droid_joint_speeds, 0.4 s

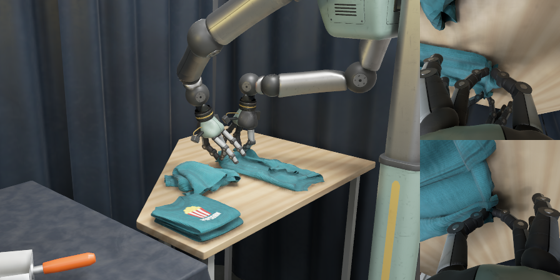R joints 9 -1 -26 79 7 -82 34, 510 -76 793, 11 -2 -99, 96 -25 11, 1, tips 0 -10 143, 23 80 144, 0 9 146, -23 84 143. L joints 55 16 -87 54 -60 -2 -56, 515 50 793, -13 -33 -94, 99 2 -15, 0, tips 0 10 144, 23 -86 140, 0 -7 147, -23 -87 141. Torso joints 894. Base. Camera -560 1345 1353, 63 -73 -29, -76 -66 1

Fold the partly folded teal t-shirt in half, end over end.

[-0.02, 0.00, 0.01, 0.09, 0.00, -0.08, -0.01, 1.00, 0.000, 0.000, 0.000, 0.000, -0.002, 0.001, 0.000, 0.000, 0.000, 0.000, -0.008, 0.003, 0.00, 0.07, 0.03, 0.16, -0.03, -0.05, 0.07, 1.00, 0.000, 0.000, 0.000, 0.000, 0.012, 0.006, 0.000, 0.000, 0.000, 0.000, 0.014, 0.006, 0.000, 0.000, 0.000, 0.000]
